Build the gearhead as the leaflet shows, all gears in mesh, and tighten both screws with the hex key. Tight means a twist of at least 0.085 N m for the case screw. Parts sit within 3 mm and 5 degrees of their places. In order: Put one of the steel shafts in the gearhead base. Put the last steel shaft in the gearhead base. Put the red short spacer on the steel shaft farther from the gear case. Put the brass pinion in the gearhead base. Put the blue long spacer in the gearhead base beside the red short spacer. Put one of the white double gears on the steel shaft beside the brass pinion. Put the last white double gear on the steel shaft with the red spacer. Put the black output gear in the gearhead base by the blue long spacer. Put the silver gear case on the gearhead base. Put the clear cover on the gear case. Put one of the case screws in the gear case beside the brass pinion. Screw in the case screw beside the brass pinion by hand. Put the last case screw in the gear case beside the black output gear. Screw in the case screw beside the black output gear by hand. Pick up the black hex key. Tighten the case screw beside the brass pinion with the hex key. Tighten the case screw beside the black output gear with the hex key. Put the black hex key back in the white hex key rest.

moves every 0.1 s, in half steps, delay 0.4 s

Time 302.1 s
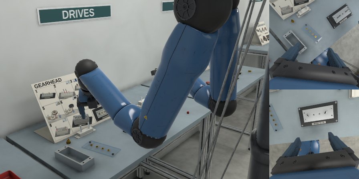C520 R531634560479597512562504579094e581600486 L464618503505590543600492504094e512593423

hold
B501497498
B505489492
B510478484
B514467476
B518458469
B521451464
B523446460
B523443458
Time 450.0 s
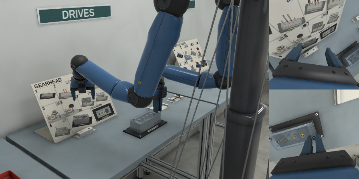C520 R531654593501600500572500569016e605601563 L439626571494587550599500513081e507596499

R500498500502548500500
R500498500502588500500
R500500500500606500500
R500500502500608500500
R502498502502608498500
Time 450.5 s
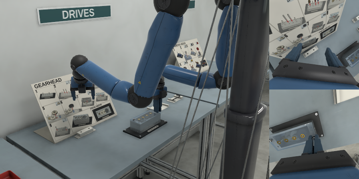C520 R531654593501600499577500564009e605601563 L439626571494587550599500513081e507596499

R502498502502610498500
R502498502500610500500
R502498502500608500500
R502498502502608498500
R504498499502608498500
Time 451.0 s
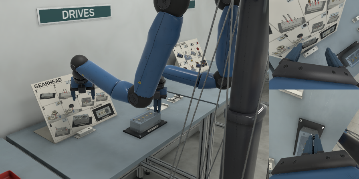C520 R531654593501600500595499468009e605601563 L439626571494587550599500513081e507596499

R504498499500608498500
R504498499500608498500
R504498499500610500500
R504498499500610500500
R504498499500608498500
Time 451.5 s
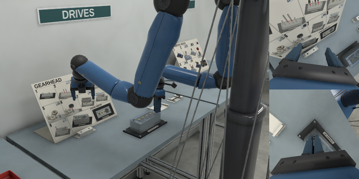C520 R531654593500600500530500405009e605601563 L439626571494587550599500513081e507596499

R504498497500608498500
R504498497500608498500
R504498497500608498500
R504498497500610498500
R504498497500608500500
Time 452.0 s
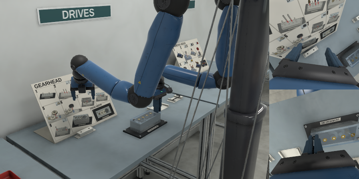C520 R531654593500600500425500434009e605601563 L439626571494587550599500513081e507596499

R502498498500608500500
R502498498500608498500
R502498498500608498500
R502498498500608500500
R502498498502610500500
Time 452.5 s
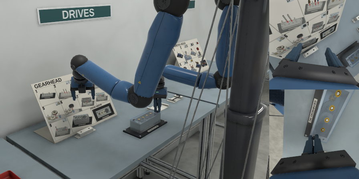C520 R531654593500600500405500532009e605600563 L439626571494587550599500513081e507596499

R500498498500602498515
R500498498500562500507
R500498498500522500500
hold
hold
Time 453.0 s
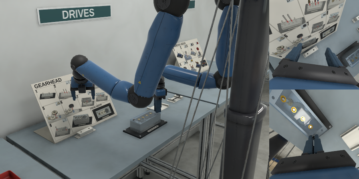C520 R532655593501600500480500598009e605600563 L439626571494587550599500513081e507596499

hold
hold
hold
R500500502500454500500
R500500500500410500500
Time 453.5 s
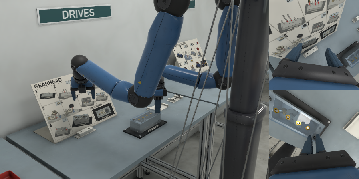C520 R531654593501600499498501600015e605600563 L439626571494587550599500513081e507596499

R500500500500398502500
R502500500500396502500
R502500500500394500500
R500498500500394500500
R500498500498396500500
R500500500498396500500
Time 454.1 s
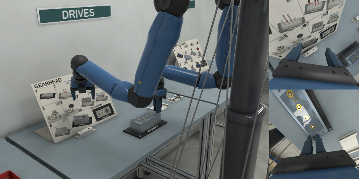C520 R531654593501600500456501590016e605601563 L439626571494587550599500513081e507596499

R500500500500396500500
R500500500500396500500
R500498500500396500500
R500498500500396500500
R500500500500396500500
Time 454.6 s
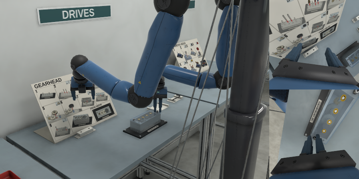C520 R532654593500600499400500500016e605600563 L439626571494587550599500513081e507596499

R500500500500396500500
R500500500500396500500
R500500500500396500500
R500500500500394500500
R500498500498396500500
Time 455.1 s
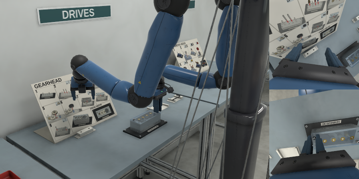C520 R531654593501600500446500416016e605600563 L439626571494587550599500513081e507596499

R502498500498396500500
R502500500500396500500
R500500500500396500500
R500500498500394500500
R500500500500396500500
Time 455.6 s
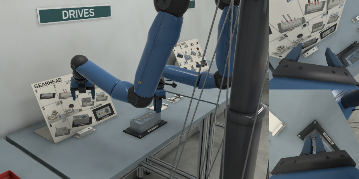C520 R531654593501600499542499409016e605601563 L439626571494587550599500513081e507596499

R500500500500396502500
R500500500498396502500
R502500500500404500500
R500498500500440500500
hold
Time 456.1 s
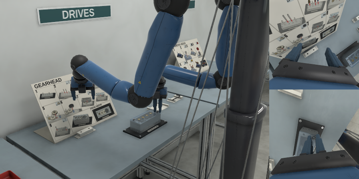C520 R532654593501600500599499487016e605601563 L439626571494587550599500513081e507596499

R500500500500498500500
R500500500500500500484
hold
hold
hold
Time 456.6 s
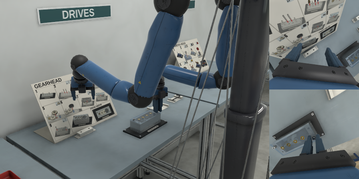C520 R531654593501600500585500552016e605600563 L439626571494587550599500513081e507596499

hold
hold
R502500500500508500500
R502500500500546500500
R502500500502588498500
R502500500502606498500
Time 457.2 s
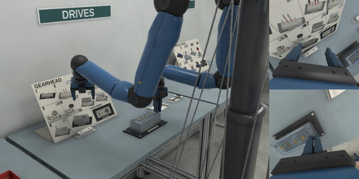C520 R531654593500600499585500552009e605601563 L439626571494587550599500513081e507596499

R502500500500608500500
R502500500500608500500
R502500500500608498500
R502500500500608498500
R502500500500608498500
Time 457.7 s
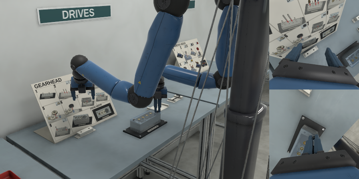C520 R531654593501600500600499498008e605601563 L439626571494587550599500513081e507596499

R502500500502608498500
R504500499502610498500
R504498499500608500500
R504498499500608500500
R504498499500608500500
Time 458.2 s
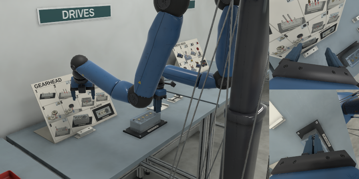C520 R531654593500600499549499413008e605601563 L439626571494587550599500513081e507596499

R504498499500610498500
R504498499500610498500
R504498497500608498500
R504498497500608500500
R502498498500608500500
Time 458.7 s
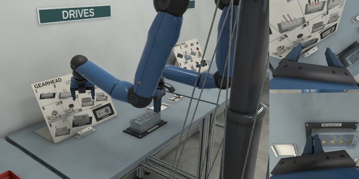C520 R531655593500600500440500420008e605601563 L439626571494587550599500513081e507596499

R502498498500608498500
R502498498500610498500
R502498498500608500500
R502498498500608500500
R502498498500608500500
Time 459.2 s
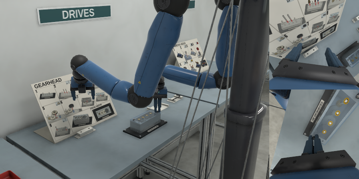C520 R531655593500600500401500512008e605600563 L439626571494587550599500513081e507596499

R502498498500602498515
R502498498500562498508
R502498498500520500500
R500498500
R498500500500500500500
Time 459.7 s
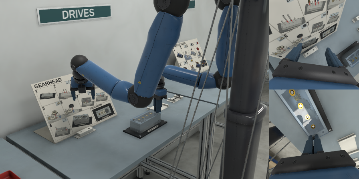C520 R531655593500600500460501592008e605600563 L439626571494587550599500513081e507596499

hold
R500500500
hold
hold
R500498500500456500500
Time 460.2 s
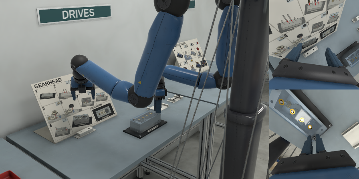C520 R531655593501600499478501597016e605600563 L439626571494587550599500513081e507596499

R500500500500410500500
R500500500500396500500
R500500500500396500500
R500500500498396500500
R502500500498396500500
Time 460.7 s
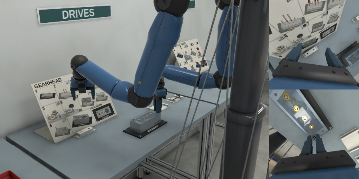C520 R531654593501600499455501589016e605601563 L439626571494587550599500513081e507596499

R502498500500396502500
R500498500500396502500
R500500500500396500500
R500500500500396500500
R500500500500394500500
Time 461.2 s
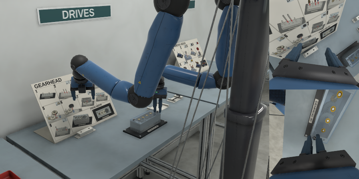C520 R531655593501600499402501520016e605601563 L439626571494587550599500513081e507596499

R500498500500396500500
R500498500500396500500
R500500500500396500500
R500500500500396498500
R500500500500394498500
